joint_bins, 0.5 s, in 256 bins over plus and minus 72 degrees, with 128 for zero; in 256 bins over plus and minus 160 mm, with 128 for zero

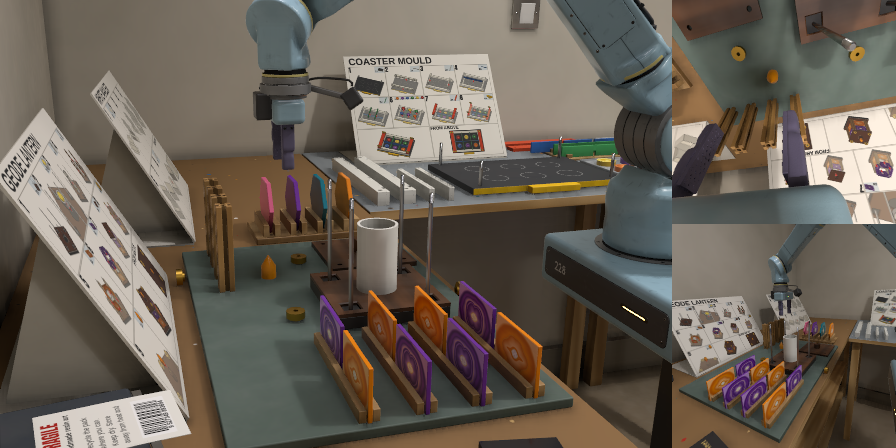R joints -2 36 -17 89 -7 68 -36, 606 -88 194, -1 0 -100, 1 100 0, 63. Torso joints 530. Base. Camera 806 905 406, -25 -92 -29, -97 26 0

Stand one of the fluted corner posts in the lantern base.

149 156 130 77 121 156 109 222 128 128 128 128
